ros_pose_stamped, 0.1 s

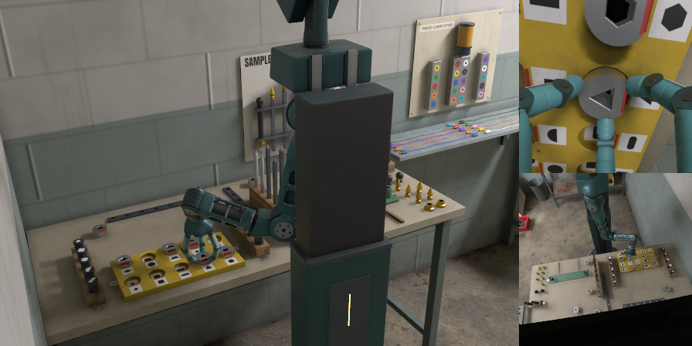R 285 266 38, 1 -1 -100, -96 29 -1, 43, tips 0 -32 152, 26 15 151, -24 14 151. Base. Camera -1160 579 990, 86 -31 -42, -35 -94 -3
pose: {position: {x: 0.2854, y: 0.2656, z: 0.0383}, orientation: {x: 0.596, y: -0.803, z: 0.007, w: 0.001}}
gripper: {position: 0.0427}
thumb: {thumb_x: 0.0000, thumb_y: -0.0320, thumb_z: 0.1522}
index: {index_x: 0.0258, index_y: 0.0149, index_z: 0.1515}
middle: {middle_x: -0.0235, middle_y: 0.0136, middle_z: 0.1512}
base: {forward: 0.0000, left: 0.0000, turn_left: 0.000}

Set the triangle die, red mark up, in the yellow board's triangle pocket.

pose: {position: {x: 0.2856, y: 0.2654, z: 0.0375}, orientation: {x: 0.596, y: -0.803, z: 0.007, w: 0.000}}
gripper: {position: 0.0439}
thumb: {thumb_x: 0.0000, thumb_y: -0.0330, thumb_z: 0.1522}
index: {index_x: 0.0269, index_y: 0.0155, index_z: 0.1515}
middle: {middle_x: -0.0246, middle_y: 0.0141, middle_z: 0.1512}
base: {forward: -0.0001, left: 0.0000, turn_left: 0.000}
